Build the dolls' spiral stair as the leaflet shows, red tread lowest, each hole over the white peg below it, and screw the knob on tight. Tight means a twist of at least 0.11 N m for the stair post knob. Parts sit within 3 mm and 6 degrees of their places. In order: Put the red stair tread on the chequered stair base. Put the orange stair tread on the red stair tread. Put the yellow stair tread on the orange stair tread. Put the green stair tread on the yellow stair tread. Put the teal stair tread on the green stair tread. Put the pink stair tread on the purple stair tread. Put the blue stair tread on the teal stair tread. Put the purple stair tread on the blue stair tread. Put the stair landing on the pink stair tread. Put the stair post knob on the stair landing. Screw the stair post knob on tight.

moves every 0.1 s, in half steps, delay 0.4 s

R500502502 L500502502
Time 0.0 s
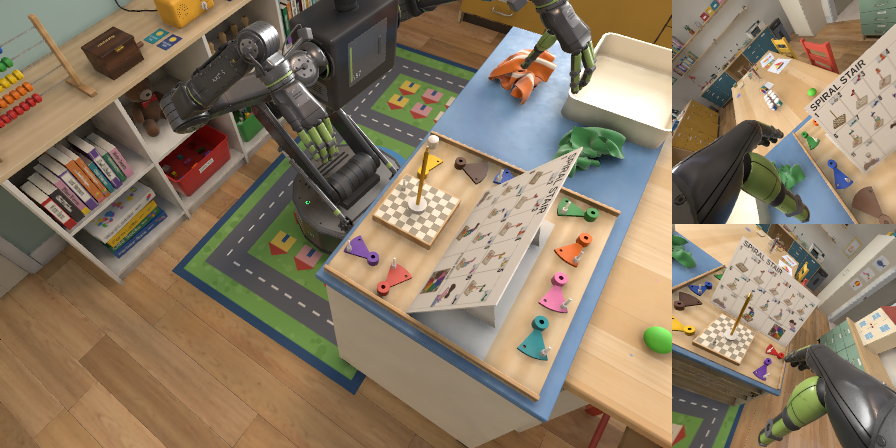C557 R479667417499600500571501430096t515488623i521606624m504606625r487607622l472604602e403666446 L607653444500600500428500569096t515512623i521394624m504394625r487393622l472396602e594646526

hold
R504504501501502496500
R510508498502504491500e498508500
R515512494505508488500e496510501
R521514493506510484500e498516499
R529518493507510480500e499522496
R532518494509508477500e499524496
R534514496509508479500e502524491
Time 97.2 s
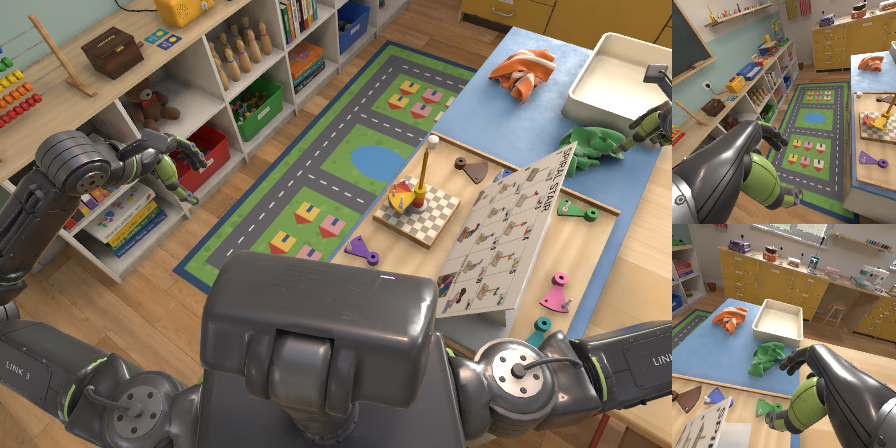C557 R639662402477593528577500564062t515509624i524585626m506585625r490541566l479539560e622640299 L430642372534594502506500400063t515492625i524414626m506414625r490460566l479461559e362637308

R502614500502534500500
R492614500502522500500
R490612500502510500500e496516516
R492600500
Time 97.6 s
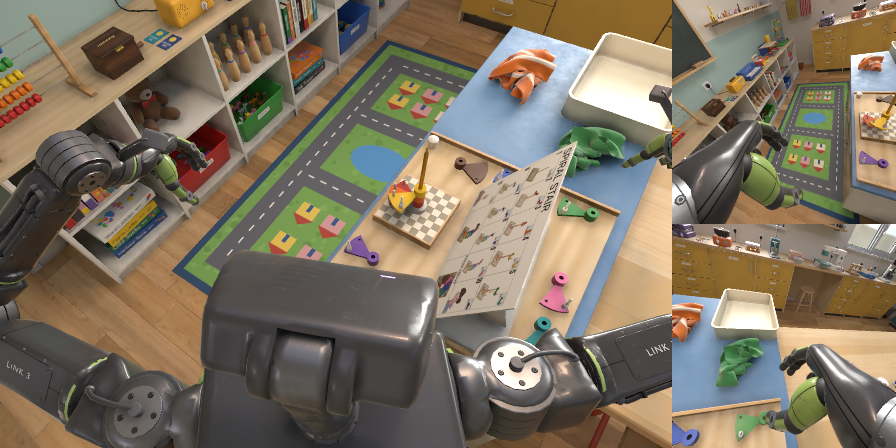C557 R654681403485593534592500540062t515508624i524585626m506585625r490541566l479539560e621642302 L430642372534594502506500400063t515492625i524414626m506414625r490460566l479461559e362637308

R492582500
R495566497
R496546499
R498522499
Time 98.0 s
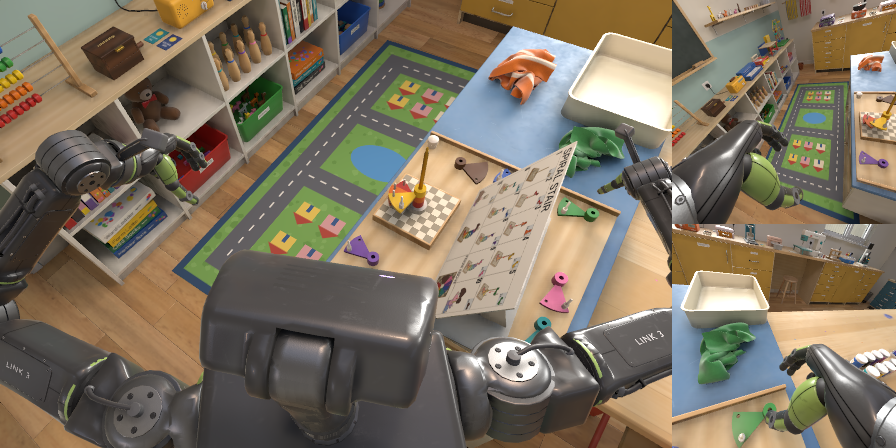C557 R653704404490593536596500527062t515508624i524585626m506585625r490541566l479539560e620646305 L430642372534594502506500400063t515492625i524414626m506414625r490460566l479461559e362637308

R498504499
hold
hold
hold
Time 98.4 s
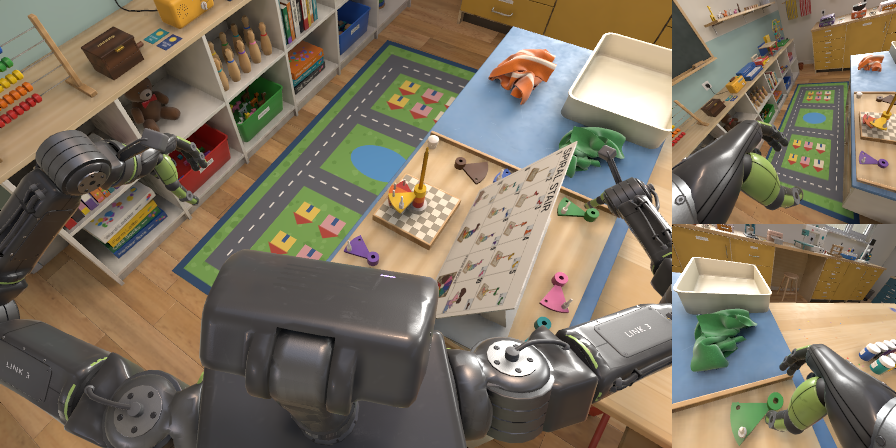C557 R652720404490593537596500527062t515508624i524585626m506585625r490541566l479539560e619650308 L430642372534594502506500400063t515492625i524414626m506414625r490460566l479461559e362637308

hold
R498496499
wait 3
R497522497t500513500i500489500m500488500
R497548497
R497552497t500513500i500489500m500488500
R497540497t500511500i500487500m500488500
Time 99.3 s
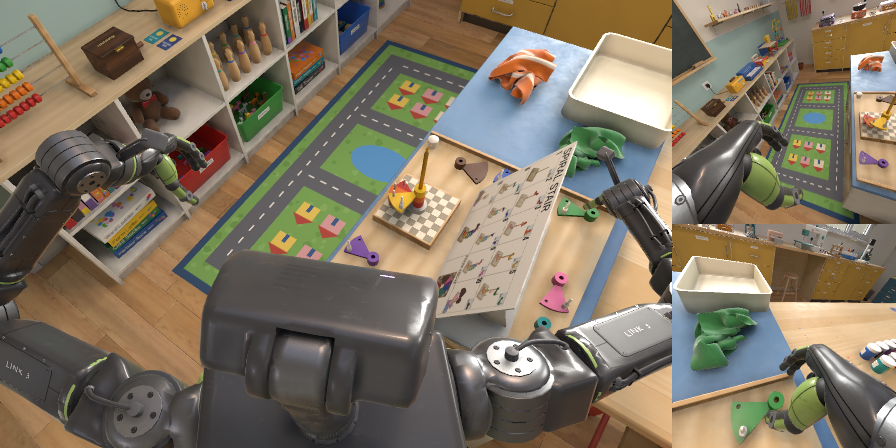C557 R652720404490593537596499527062t515508624i524585626m506585625r490541566l479539560e619651308 L430642372534594502506500400063t515492625i524414626m506414625r490460566l479461559e362637308

R499526496t500510500i500487500m500488500
R498512499t500510500i500493500m500490500
R498504499t500500499m500499500
Rt501505498i499496499m500499499l500500499
